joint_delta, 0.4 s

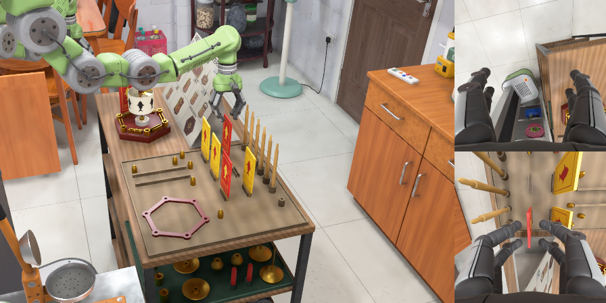R joints -1 34 31 37 128 129 -31, 644 -208 173, -2 -10 -99, -96 27 -1, 28, tips 18 -21 147, 18 23 147, -18 23 147, -18 -23 147. L joints 43 -19 70 60 121 146 -129, 373 467 169, 0 0 -100, 89 -46 0, 126, tips 18 74 147, 18 -74 147, -18 -74 147, -18 74 147. Torso joints 831. Base. Camera -231 -1422 1028, 49 67 -56, 82 -56 4

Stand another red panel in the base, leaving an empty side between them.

R499516460497526460529482t500510500i500490500m500490500r500509500 B500500500
